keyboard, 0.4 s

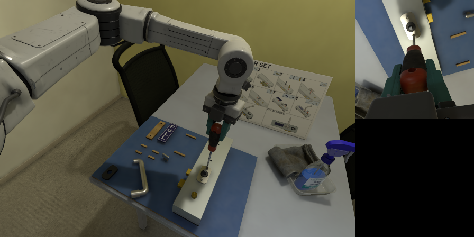R 140 404 417, 0 100 0, -81 0 58, 32. Base. Camera 1415, 4 65 76, 100 -6 0

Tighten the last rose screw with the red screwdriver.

> d1 s1 e13 x9
